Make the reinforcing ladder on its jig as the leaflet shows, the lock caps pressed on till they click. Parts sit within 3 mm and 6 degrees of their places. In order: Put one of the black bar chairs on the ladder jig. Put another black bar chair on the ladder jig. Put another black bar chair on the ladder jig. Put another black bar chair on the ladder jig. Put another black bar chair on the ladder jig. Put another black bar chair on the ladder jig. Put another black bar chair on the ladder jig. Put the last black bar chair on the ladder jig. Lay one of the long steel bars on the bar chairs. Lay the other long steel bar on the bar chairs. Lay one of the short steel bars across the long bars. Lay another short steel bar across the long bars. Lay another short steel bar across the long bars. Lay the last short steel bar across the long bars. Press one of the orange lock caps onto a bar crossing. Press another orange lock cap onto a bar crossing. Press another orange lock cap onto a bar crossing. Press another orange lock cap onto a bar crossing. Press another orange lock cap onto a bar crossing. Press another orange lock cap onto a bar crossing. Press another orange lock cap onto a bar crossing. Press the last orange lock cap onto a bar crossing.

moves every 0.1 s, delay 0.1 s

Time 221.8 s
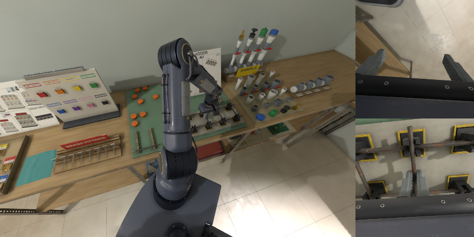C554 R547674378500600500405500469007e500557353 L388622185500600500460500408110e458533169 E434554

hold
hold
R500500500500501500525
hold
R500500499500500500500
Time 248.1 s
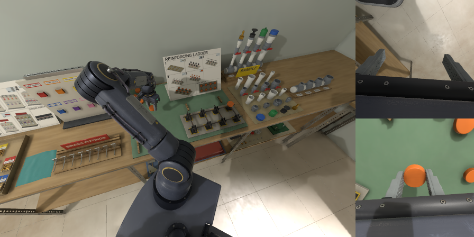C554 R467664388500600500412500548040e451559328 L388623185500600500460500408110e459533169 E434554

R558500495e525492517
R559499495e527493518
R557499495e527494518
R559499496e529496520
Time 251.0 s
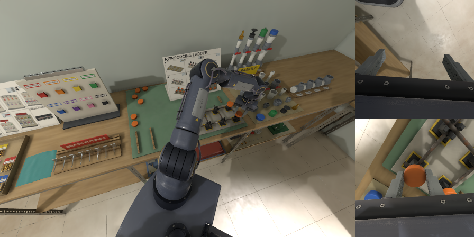C554 R598667381500600500412500548040e528579363 L388623185500600500460500408110e458533169 E434554

R500507499
R500507499
R500506499e500508503
R500507499e500508503
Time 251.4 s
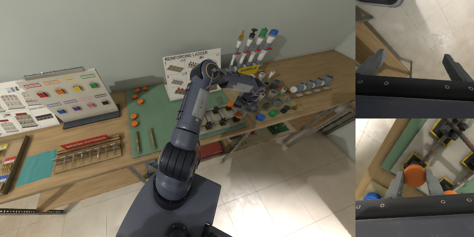C554 R598670381500600500412500548040e528581363 L388623185500600500460500408110e458533169 E434554

R499506500
hold
R499506499499500501500
hold
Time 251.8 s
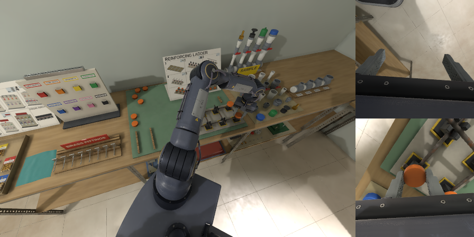C554 R598670381501600500412500548040e528582364 L388622185500600500460500408110e458533169 E434554

hold
R499503499
R499500499499500500518
hold
hold
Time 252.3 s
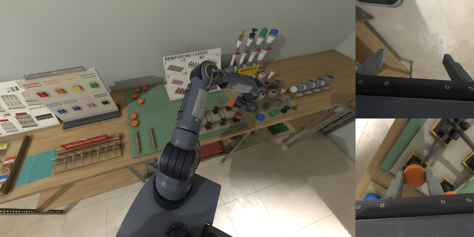C554 R598670381500600500412501548040e528582364 L388622185500600500460500408110e458533169 E434554

hold
hold
hold
R499496499
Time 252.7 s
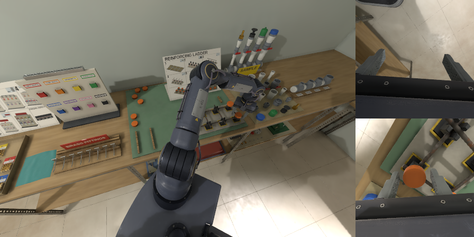C554 R598670381500600499412500548058e528582364 L388622185500600500460500408110e458533169 E434554

R492486498
R481476498
R465477498
R452486497500499500500
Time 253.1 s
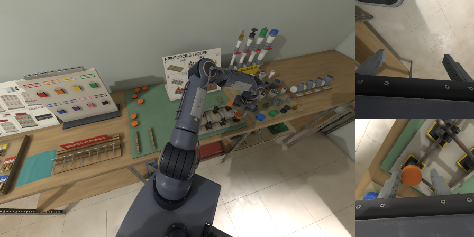C554 R593664381500600499412501548058e521574362 L388622185500600500460500408110e458533169 E434554

R444494497500498500500e459472492
R443498497500498500500e459474490
R444499496e463476487
R445499496500498501500e466477484
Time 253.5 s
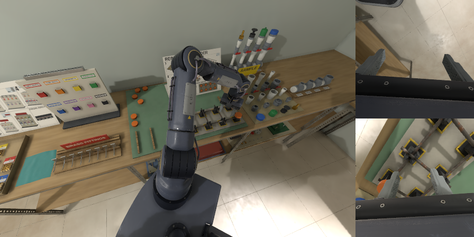C554 R570662379501600500411501546058e504563357 L388622185500600500460500408110e458533169 E434554

R445500496
R444500497500498500500
R444499497
R444499497500498500500e469485479
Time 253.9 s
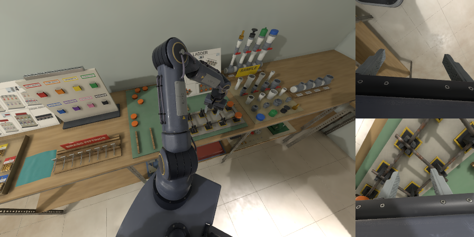C554 R547662378501600500410500544058e491553348 L388622185500600500460500408110e458533169 E434554

R445500496499498501500
R443500497
R445500497500499500500
R444500497500498500500e469493478
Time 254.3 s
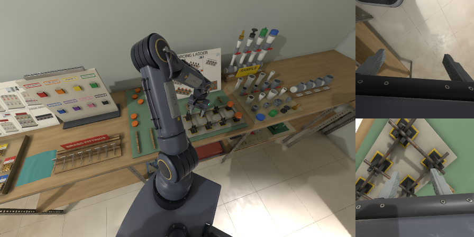C554 R524662376500600499409500542058e479549339 L388622185500600500460500408110e458533169 E434554

R445500497500498501500e469497479
R444500497500498501500
R446499496500498500500
R446499496500498500500
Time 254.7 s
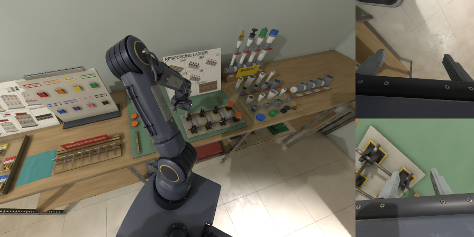C554 R501662375500600500408500540058e466548330 L388623185500600500460500408110e458533169 E434554

R445500497
R444500497500498501500e471507477
R443499497
R445499497500498501500
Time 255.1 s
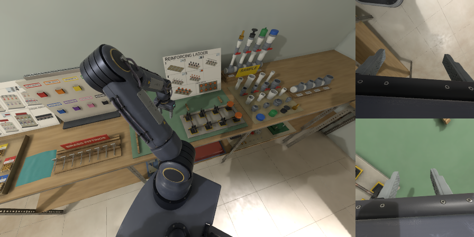C554 R478662373500600500407501537058e455550319 L388622185500600500460500408110e458533169 E434554

R446500497
R444500497500498501500
R444500497500498500500e476514480
R445501497500498500500e476516482
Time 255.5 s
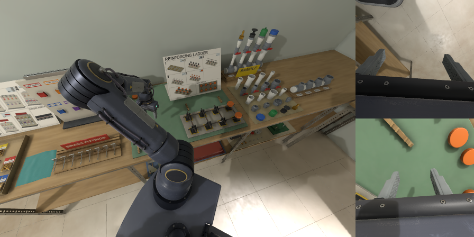C554 R455662372500600500406500535058e445555311 L388622185500600500460500408110e459533169 E434554

R447509497e477520488
R453518498500498501500e480522494
R469525498
R485525499
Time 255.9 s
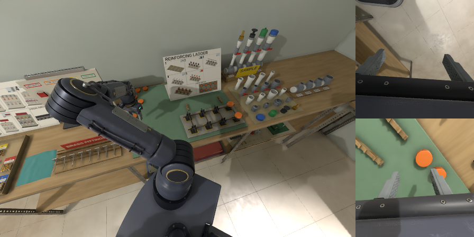C554 R434667370501600499405501532058e437564308 L389623185500600500460500408110e459533169 E434554

R495517500
hold
R501500500
hold
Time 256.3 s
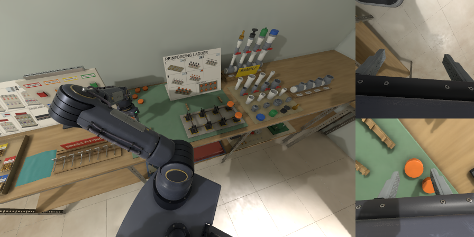C554 R431673370500600499405500532058e436566309 L389622185500600500460500408110e459533169 E434554

hold
hold
R501507500
R501514500
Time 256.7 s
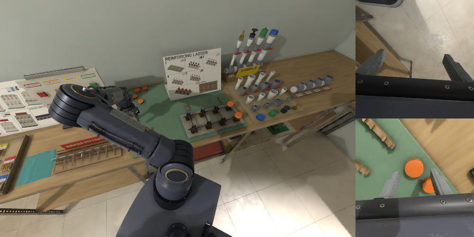C554 R431674370500600499405500532058e435566310 L389622185500600500460500408110e459533169 E434554

R501518500
R501517500501499500500
R502514500
R501510499
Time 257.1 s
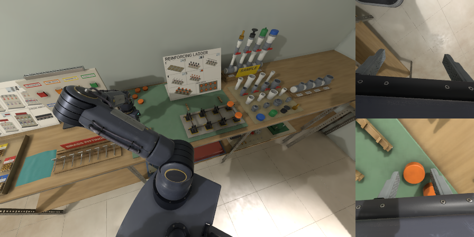C554 R432681370500600500405500532058e434570312 L389622185500600500460500408110e459533169 E434554

R501505499
hold
R501500500
R501500500500500500460
R501499500500500500460
R501499500500500500460
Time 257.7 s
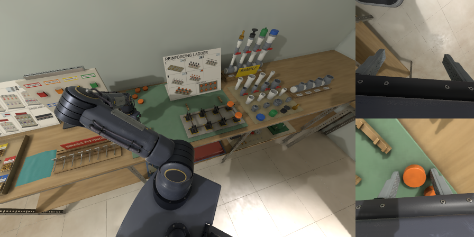C554 R432683370500600500405500532058e434571313 L389622185500600500460500408110e459533169 E434554

hold
R500500500500500500460
R500500500500500500490
R501497500500500500490
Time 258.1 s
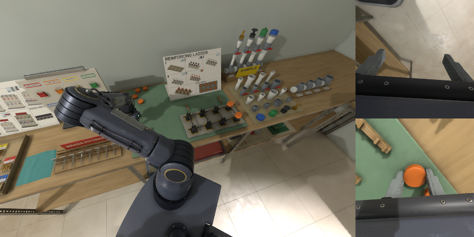C554 R431682370500600500405500532041e434571313 L389622185500600500460500408110e459533169 E434554

R502483500500500500490e502492493
R505466500e507482489
R517457502e514474491
R531459505e520472497
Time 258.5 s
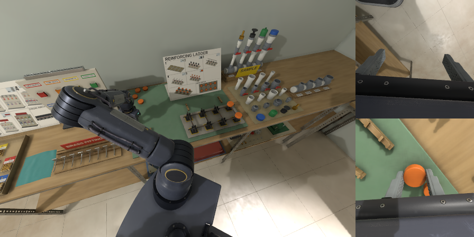C554 R433674371500600500405500532041e437564309 L389623185500600500460500408110e459533169 E434554

R546472509e522476507
R554486510e522483516
R558496511e521488523
R560499510e522490526
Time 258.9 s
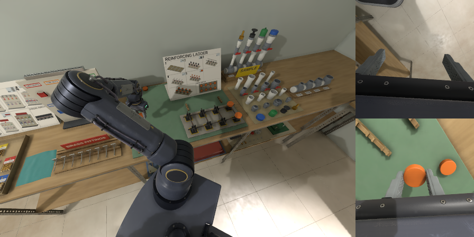C554 R452664374500600500405500532041e446556315 L389623185500600500460500408110e459533169 E434554

R559500510e523492527
R560500510e525494527
R560499511e527496528
R559499510e527497527
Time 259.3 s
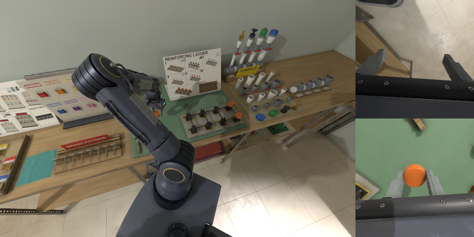C554 R476664379500600500405500532041e456553326 L388623185500600500460500408110e458533169 E434554

R559499510e528499528
R558500510e528501527
R558499511e529504527
R560499511e531506527
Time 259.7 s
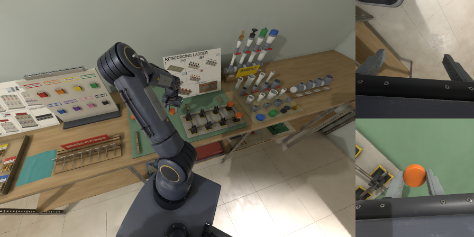C554 R500664384500600500405500532041e468553338 L388623185500600500460500408110e458533169 E434554

R559499510e531508526
R559499510e531510525
R560499510500501500500e531513525
R558500510e532515524
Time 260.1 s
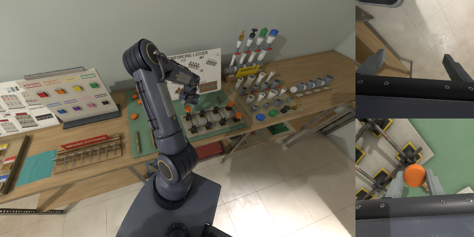C554 R524664389500600500405500532041e481557349 L388623185500600500460500408110e458533169 E434554

R558500510500500500500e532517523
R558500510e533520522
R560502510e535523522
R556505509e535525520
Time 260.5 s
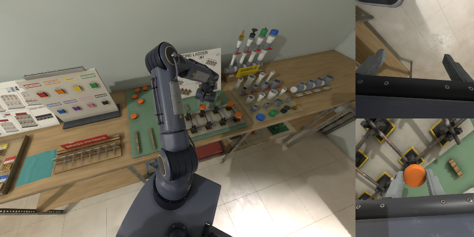C554 R548664393500600499405500532041e495565358 L388622185500600500460500408110e458533169 E434554

R549506507
R537506506
R520503503
R507500501
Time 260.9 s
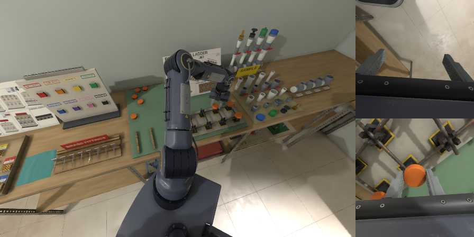C554 R566667397500600499405500532041e505573363 L388622185500600500460500408110e458533169 E434554

hold
R500499499
hold
hold
R500502499
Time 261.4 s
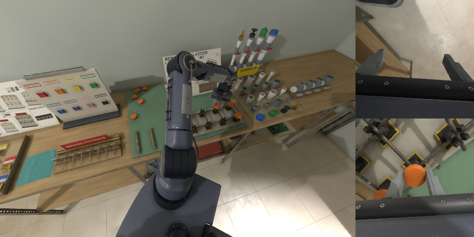C554 R567667397500600500405500532041e505573363 L388622185500600500460500408110e458533169 E434554

R501506499
R501507499
R500506500
R499506500
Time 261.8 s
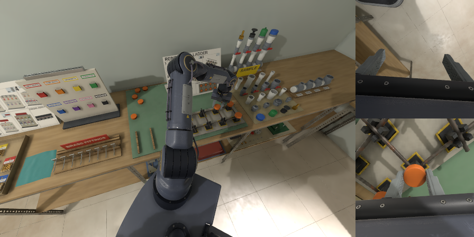C554 R567669397500600500405500532041e506575364 L388622185500600500460500408110e458533169 E434554

R500507499
R500506499
hold
hold
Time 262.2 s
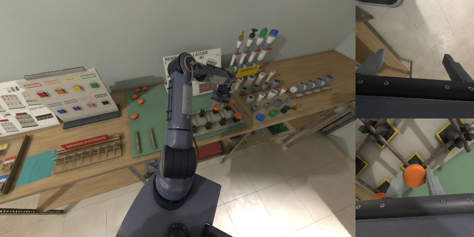C554 R567670398500600500405500532041e506575365 L388623185500600500460500408110e458533169 E434554

R500503499
R500501499500500500517
R500500499
hold
hold
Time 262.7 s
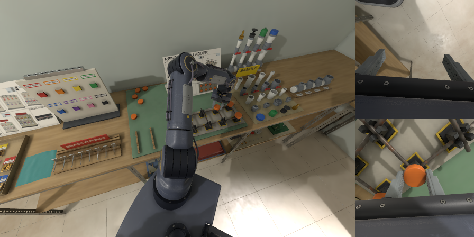C554 R567670397500600500405500532055e506575364 L388622185500600500460500408110e458533169 E434554

hold
hold
R499497499
R494484499
R485473498
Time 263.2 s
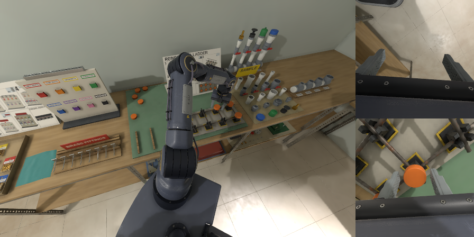C554 R566670397500600500405500532058e505573363 L388622185500600500460500408110e458533169 E434554

R467477497500501500500e475477487
R451489495e465479486
R443497495e463481484
R441499495e464482482
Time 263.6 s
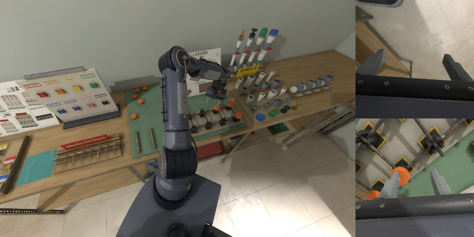C554 R551662396500600500406500533058e493564357 L388623185500600500460500408110e458533169 E434554

R441499495e466484481
R440499495500501500500e466486480
R442499495e468489480
R442500495e469491479
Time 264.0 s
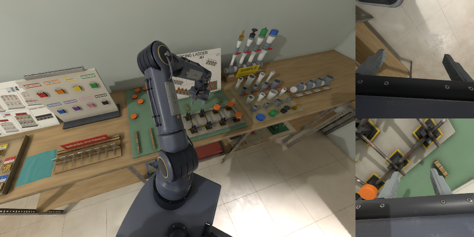C554 R527662394501600500406500534058e479558349 L388623185500600500460500408110e458533169 E434554

R440500495e469493479
R442499495500501501500e470496479
R442499495
R441500494
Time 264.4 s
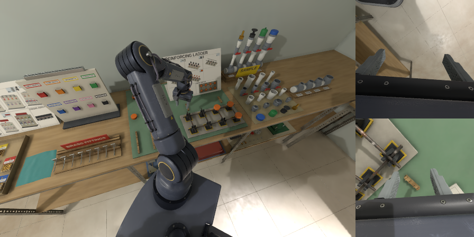C554 R503662392500600500406500535058e467555339 L388623185500600500460500408110e458533169 E434554

R441500495
R443499495500501500500
R442499495e470507479
R442499495e471510479
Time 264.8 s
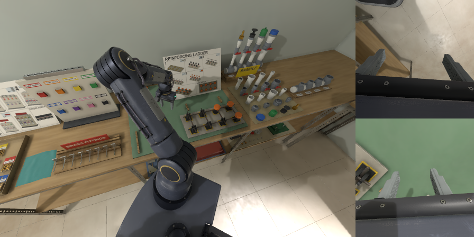C554 R478662390500600500407500536058e455556330 L388623185500600500460500408110e458532169 E434554

R442500496
R441500495
R441500495500501501500
R443501496
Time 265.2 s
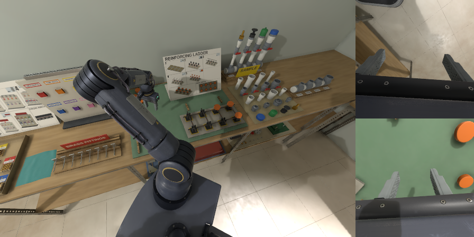C554 R454662387500600500407500536058e445561322 L388622185500600500460500408110e459533169 E434554

R445510496e477521490
R450520496500500500500
R461526496
R474524498
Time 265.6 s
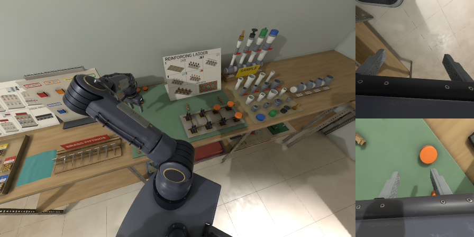C554 R432668386501600500407501537058e436570319 L389623185500600500460500408110e459533169 E434554

R487515499
hold
hold
hold
